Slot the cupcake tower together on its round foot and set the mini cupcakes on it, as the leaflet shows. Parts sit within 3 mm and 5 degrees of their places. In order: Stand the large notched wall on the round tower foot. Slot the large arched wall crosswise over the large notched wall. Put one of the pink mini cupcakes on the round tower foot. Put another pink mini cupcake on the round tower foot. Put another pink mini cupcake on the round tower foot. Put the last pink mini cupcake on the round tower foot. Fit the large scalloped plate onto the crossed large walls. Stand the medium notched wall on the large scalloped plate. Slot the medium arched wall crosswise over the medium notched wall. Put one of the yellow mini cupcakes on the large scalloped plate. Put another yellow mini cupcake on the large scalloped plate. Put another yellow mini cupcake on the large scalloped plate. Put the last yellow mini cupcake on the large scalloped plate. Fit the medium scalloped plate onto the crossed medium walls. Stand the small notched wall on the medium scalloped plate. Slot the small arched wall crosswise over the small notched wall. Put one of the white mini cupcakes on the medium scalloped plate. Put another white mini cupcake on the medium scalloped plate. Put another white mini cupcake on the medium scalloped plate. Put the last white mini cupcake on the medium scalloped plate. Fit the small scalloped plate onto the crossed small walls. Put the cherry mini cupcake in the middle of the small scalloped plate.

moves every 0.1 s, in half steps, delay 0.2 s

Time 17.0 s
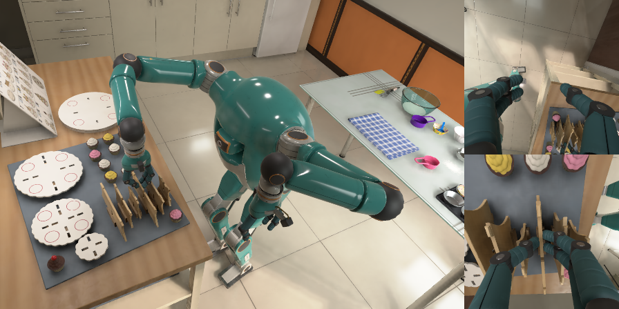C544 R449726442504600503583495556001t500490645i512508646m488508647e428661513 L539693385500600500420500441059t500539646i512462646m488462646e610656386

hold
hold
R500474500m500488495
R499444502
R493420512
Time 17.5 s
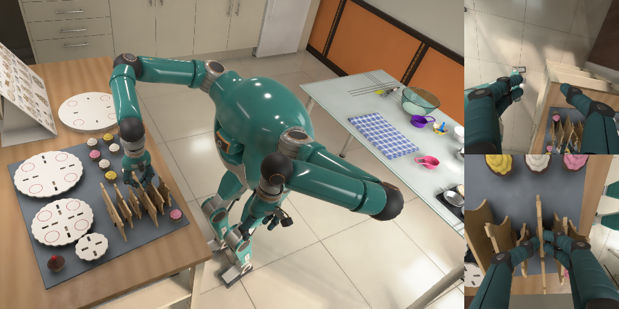C544 R449726442504600503583495556001t500490645i512508646m488508646e428661513 L539693385500600500420500441059t500539646i512462646m488462646e610656386

R484414528
R465432554
R449462577502502501500e483476580
R442488589
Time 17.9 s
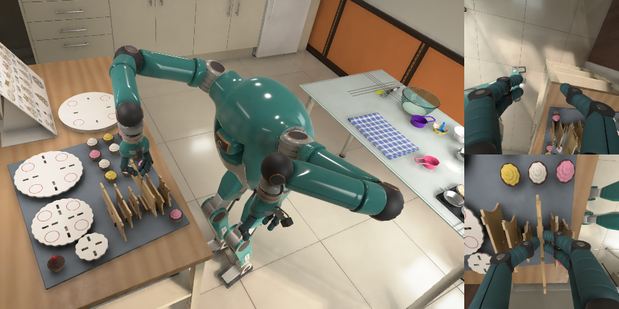C544 R448711445504600503583495556001t500490645i512508646m488508647e429654517 L539693385500600500420500441059t500539646i512462646m488462646e610656386

R441498594500502500500
R441502594500504500500
R441502594
R441502594
